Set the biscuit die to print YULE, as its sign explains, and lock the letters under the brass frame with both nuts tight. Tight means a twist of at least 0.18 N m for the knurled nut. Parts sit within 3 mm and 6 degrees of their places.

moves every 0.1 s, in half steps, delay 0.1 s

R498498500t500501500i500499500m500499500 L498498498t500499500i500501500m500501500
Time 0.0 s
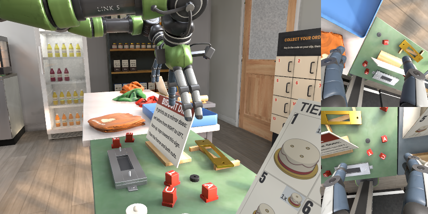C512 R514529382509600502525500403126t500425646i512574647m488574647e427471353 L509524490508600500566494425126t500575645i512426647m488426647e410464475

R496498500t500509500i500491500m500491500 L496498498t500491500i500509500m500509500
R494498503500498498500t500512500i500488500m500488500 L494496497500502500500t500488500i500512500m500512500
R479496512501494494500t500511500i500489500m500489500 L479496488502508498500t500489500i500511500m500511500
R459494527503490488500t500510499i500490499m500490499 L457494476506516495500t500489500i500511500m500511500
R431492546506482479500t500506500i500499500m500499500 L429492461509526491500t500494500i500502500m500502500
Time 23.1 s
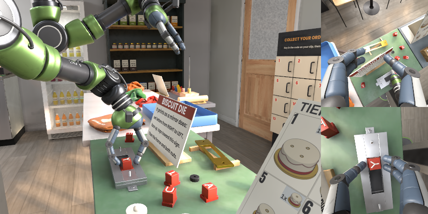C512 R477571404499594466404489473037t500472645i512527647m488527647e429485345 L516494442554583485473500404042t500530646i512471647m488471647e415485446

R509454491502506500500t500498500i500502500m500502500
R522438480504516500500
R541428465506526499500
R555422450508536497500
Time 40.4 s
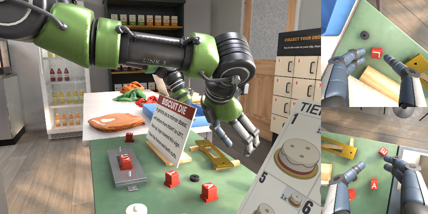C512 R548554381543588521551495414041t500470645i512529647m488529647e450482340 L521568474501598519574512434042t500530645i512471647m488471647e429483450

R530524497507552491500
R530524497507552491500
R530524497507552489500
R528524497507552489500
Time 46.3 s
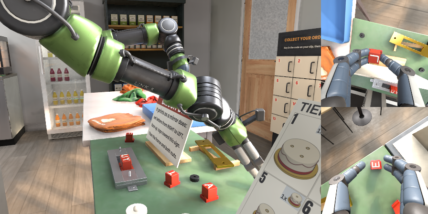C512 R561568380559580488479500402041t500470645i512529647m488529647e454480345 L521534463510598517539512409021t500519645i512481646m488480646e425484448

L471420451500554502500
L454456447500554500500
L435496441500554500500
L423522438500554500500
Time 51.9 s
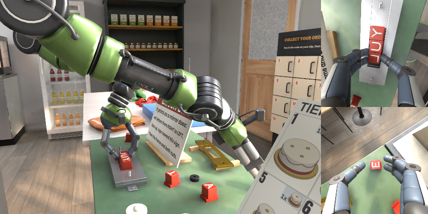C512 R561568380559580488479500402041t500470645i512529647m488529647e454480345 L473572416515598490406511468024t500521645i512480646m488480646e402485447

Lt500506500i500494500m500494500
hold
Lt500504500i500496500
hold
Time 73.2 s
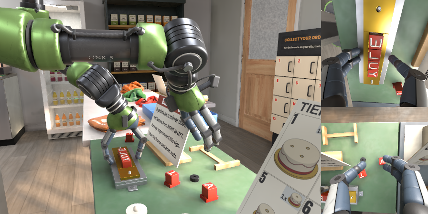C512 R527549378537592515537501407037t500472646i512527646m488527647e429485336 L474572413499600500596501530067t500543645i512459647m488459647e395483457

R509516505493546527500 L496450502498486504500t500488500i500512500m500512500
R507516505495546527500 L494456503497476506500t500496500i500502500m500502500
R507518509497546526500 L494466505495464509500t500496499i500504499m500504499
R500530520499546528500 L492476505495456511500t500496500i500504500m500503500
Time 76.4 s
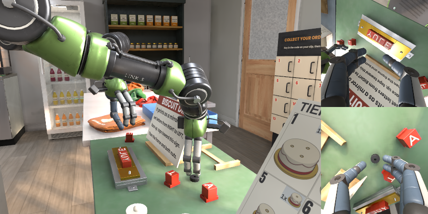C512 R524572394500600500470500405037t500472646i512527646m488527647e446482345 L475549423529589466442545568038t500528646i512473647m488473647e386482451

L528480517500446500500
L528478517500446498500
L528478517500446498500
L530478517500446498500
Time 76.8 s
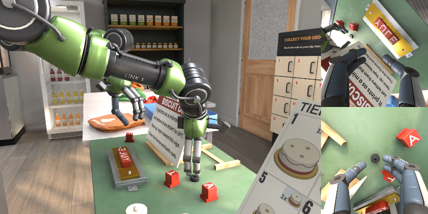C512 R524572394500600500470500405037t500472646i512527646m488527647e446482345 L479547425536589474427545551038t500528646i512473647m488473647e388482450

L528480515500450500500
L519486512500464500500
L511492507500478500500
hold
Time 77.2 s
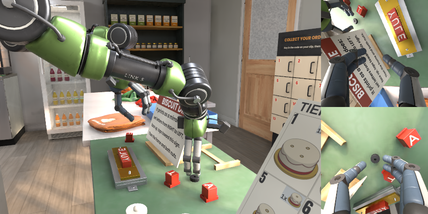C512 R524572394500600500470500405037t500472646i512527646m488527647e446482345 L484544428543589486415545527038t500528646i512473647m488473647e391483449

hold
hold
hold
L507494505500484500500
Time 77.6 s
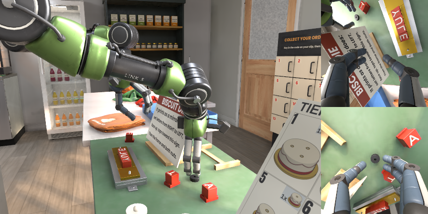C512 R524572394500600500470500405037t500472646i512527646m488527647e446482345 L485543429544589488414545523038t500528646i512473647m488473647e391483449

L517488510500468500500
L526482513498456498500
L528480515498450498500
L530480515500448498500
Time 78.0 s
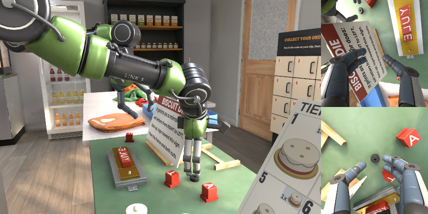C512 R524572394500600500470500405037t500472646i512527646m488527647e446482345 L488542431545589494412546509038t500528646i512473647m488473647e393483448

L530478515500446500500
L530478517500446500500
L530478517500446500500
L530480517500446498500
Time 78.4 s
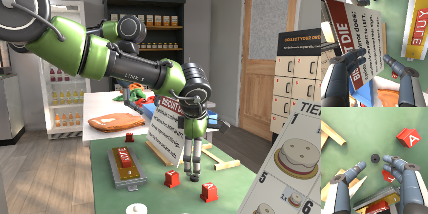C512 R524572394500600500470500405037t500472646i512527646m488527647e446482345 L493538433546589507413546484038t500528646i512473647m488473647e397484447

L530480517500446498500
L530480517500446498500
L530478517500446500500
L532478517500446500500
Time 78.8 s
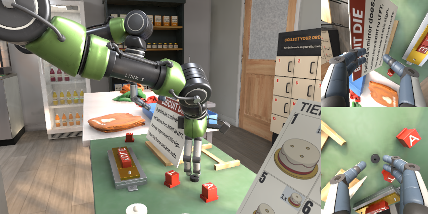C512 R524572394500600500470500405037t500472646i512527646m488527647e446482345 L497536436542588520421547460038t500528646i512473647m488473647e402485446

L532478517500446500500
L532480517502448498500
L532480517502448498500
L532478517502446498500
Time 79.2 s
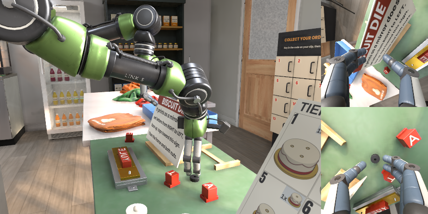C512 R524572394500600500470500405037t500472646i512527646m488527647e446482345 L503533439535588531436547439038t500528646i512473647m488473647e408485445

L532478517500446500500
L532478517500446500500
L532480519500446500500
L532480519502446498500
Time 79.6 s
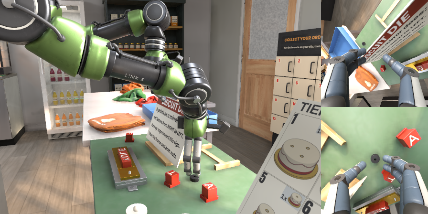C512 R524572394500600500470500405037t500472646i512527646m488527647e446482345 L508529442525588540456547424038t500528646i512473647m488473647e416485444

L532480519502446498500
L532478519502446498500
L532478519500446500500
L532478519500448500500
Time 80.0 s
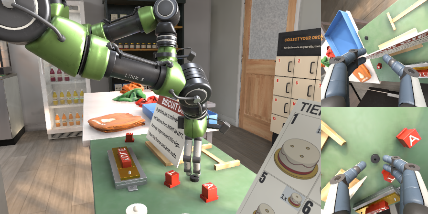C512 R524572394500600500470500405037t500472646i512527646m488527647e446482345 L513526445513588546480548415038t500528646i512473647m488473647e423485443

L530482521500448500500
L527492525498448498500
L524506532494448499500
L516524540490448497500
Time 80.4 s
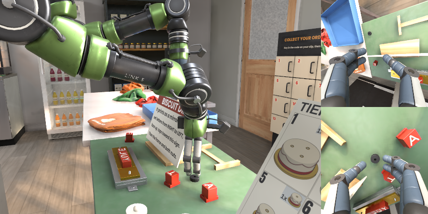C512 R524572394500600500470500405037t500472646i512527646m488527647e446482345 L517524449499588548505548412038t500528646i512473647m488473647e431483443

L511542549486450498500
L508554555481450496500
L506562560481452494500
L504564560479452492500
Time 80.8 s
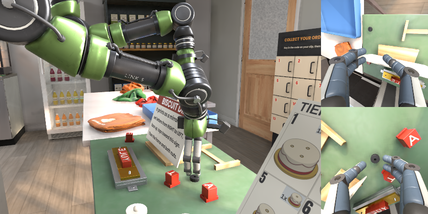C512 R524572394500600500470500405037t500472646i512527646m488527647e446482345 L519531456488591539529540413038t500528646i512473647m488473647e434482445

L502566560481452490500
L500566560481452488500
L500566560483450488500
L500568560482450486500
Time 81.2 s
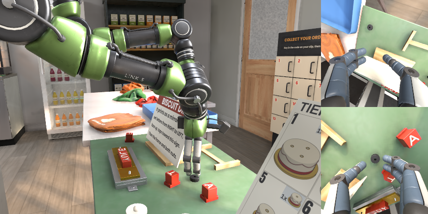C512 R524572394500600500470500405037t500472646i512527646m488527647e446482345 L520541465484596525552530420038t500528646i512473647m488473647e434482449

L502568560484450486500
L503568562486452483500
L502566560486452483500
L500566560488452481500
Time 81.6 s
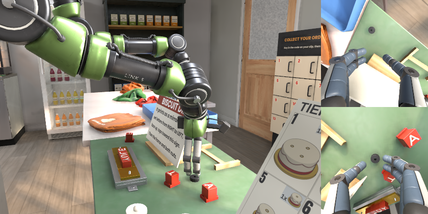C512 R524572394500600500470500405037t500472646i512527646m488527647e446482345 L521552474486598512573519435038t500528646i512473647m488473647e434482452

L500566560488452481500
L498566559490452481500
L500564554492454483500
L499560544494462485500
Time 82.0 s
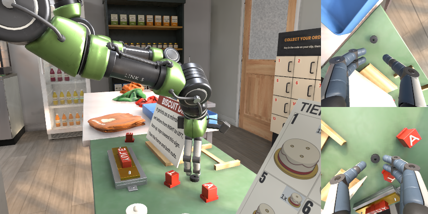C512 R524572394500600500470500405037t500472646i512527646m488527647e446482345 L521563483494600503589507455038t500528646i512473647m488473647e433482454

L499554532497472488500
L498542520497482492500
L499528510
hold
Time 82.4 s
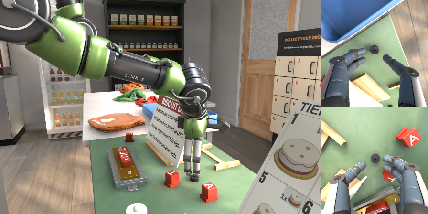C512 R524572394500600500470500405037t500472646i512527646m488527647e446482345 L522571489499600500595501469038t500528646i512473647m488473647e434482457

L498506500
hold
hold
hold
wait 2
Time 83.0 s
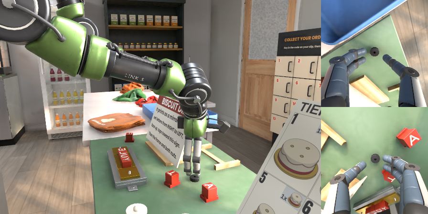C512 R524572394500600500470500405037t500472646i512527646m488527647e446482345 L522572489500600500595500470038t500528646i512473647m488473647e435481457

hold
L498498496
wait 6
R500500498 L500500500
R500504496 L500504500m500501500
R500516496t500504499i500497499m500497499 L500514500502500498500t500496499i500503499m500504499
R500526496500500498500t500502500i500498500m500498500 L500524500t500498500i500502500m500502500
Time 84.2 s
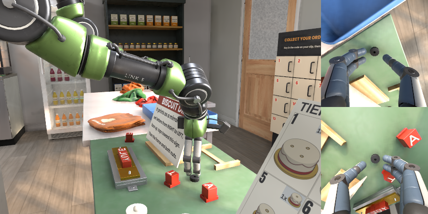C512 R524572394500600500470500405037t500472646i512527646m488527647e446482345 L522573489500600500595500470038t500528646i512473647m488473647e435481457

R498530496t500503500i500498500m500498500 L500528500t500497499i500503499m500503499
R498528498t500500501 L500526500t500501500i500499500m500501500
R498520498t500503500i500498500m500498500 L500518500t500500501i500501500m500501500
R500512500t500499500i500500501m500499500 Lm500499500
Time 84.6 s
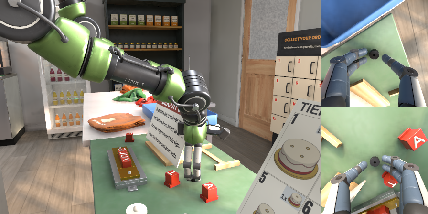C512 R524577394500600500470500405033t500475645i512525646m488525646e448482345 L522577489500600500595500470033t500525645i512476646m488476646e437481458

L498504498
Rt500499500i500501500m500501500
R498500498 Lt500500499
Rt500504500i500495500m500497500 Lt500494499i500503500m500504500
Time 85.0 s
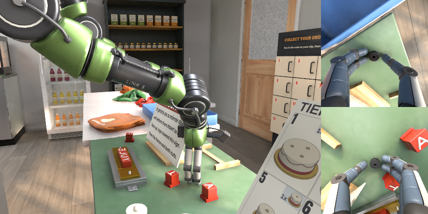C512 R524578394500600500470500405032t500475645i512525647m488524646e449481346 L522578489501600500595500470033t500526646i512476646m488475646e438480459

Rt500505500m500496500 Li500504500
Rt500505500 Lt500495500i500504500m500504500
Rt500505500i500495500m500496500 Lt500496500i500504500m500504500
Rt500505500i500494500m500496500 Lt500496500i500504500m500504500
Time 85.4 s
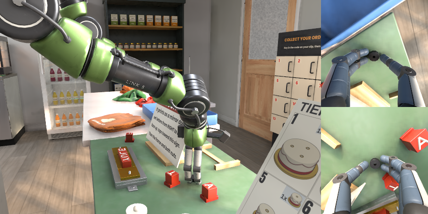C512 R524578394500600500470500405025t500478645i512521647m488521646e449481346 L522578489501600500595500470025t500521645i512479646m488478646e438480459

Rt500505500m500496500 Lt500496500i500504500m500504500
Rt500505500i500494500m500496500 Lt500496500i500504500m500504500
Rt500501500i500499500m500501500 Lt500501500i500499500m500505500
Rt500504498i500497498m500498499 Lt500498499i500501499m500501499
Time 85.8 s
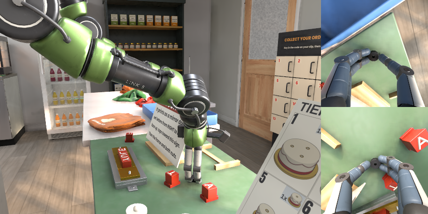C512 R524578394500600500470500405018t500482646i512517647m488518647e449481346 L522578489501600500595500470019t500518646i512482647m488482647e438480459

Rt500507497i500495498m500495499 Lt500495498i500504499m500503499
Rt500509496i500493497m500493498 Lt500490497i500506498m500504498
Lt500492498
hold
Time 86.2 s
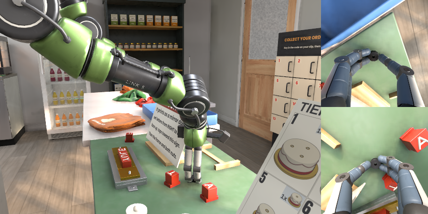C512 R524578394500600500470500405016t500483645i512516647m488518646e449482346 L522578489500600500595500470017t500517645i512483646m488483646e438480459

Ri500493498 Li500506498m500506498
Rt500507498
Lt500493497
hold
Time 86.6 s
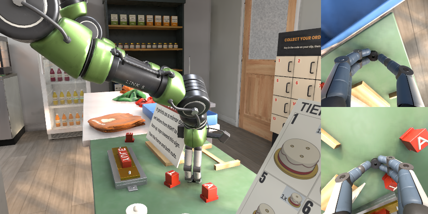C512 R524578394500600500470500405016t500484645i512516646m488518646e449481346 L522578489501600500595500470017t500516645i512483646m488483646e438480459

hold
Li500507498
R498496498 L500496500
R498488498 L498488500
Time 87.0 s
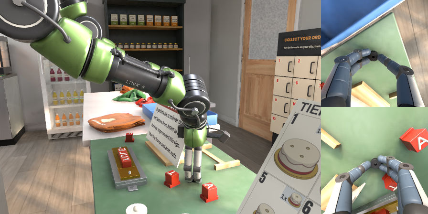C512 R524578394500600500470500405016t500483645i512516646m488518646e449481346 L522578489501600500595500470016t500516645i512483646m488483646e438480459

R498478498 L498476498
R497462494 L498458496
R495448488500496500500 L497438492
R491442471500486500500 L496414482
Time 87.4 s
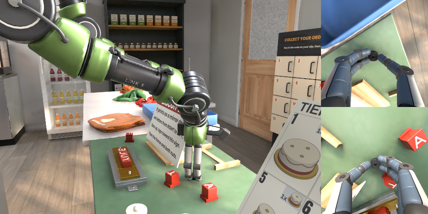C512 R524576394500600500470500404016t500483645i512516646m488518646e447482345 L522576489500600500595500470016t500516645i512483646m488483646e436481458

R483446456500476498500 L493394471500502500500
R474454448500464498500 L491378457
R465466452500456498500 L490368447502504500500
R456474468500450500500 L490362441
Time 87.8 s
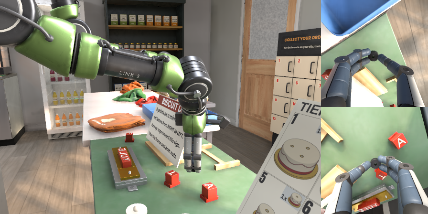C512 R522568388501600500480500402016t500483645i512516646m488518646e442484341 L522561486501600500595499469016t500516645i512483646m488483646e429483454

R450480485500446500500 L487362439500504502500
R448484500500446500500 L483366437500504502500
R446486506500446500500 L473376435500504502500
R445486508500446502500 L450398429500504502500
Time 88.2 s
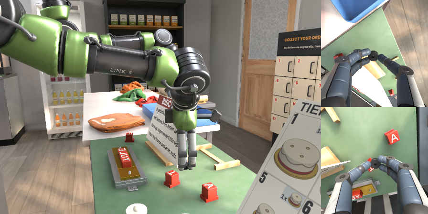C512 R515564385502600500507500400016t500483645i512516646m488518646e437484339 L520540476501600501595500467016t500516645i512483646m488483646e423484449

R443488508498446502500 L429422423
R445488508498446502500 L409458417500502502500
R445488508498446500500 L398488416500502502500
R445486508500446500500 L395524419
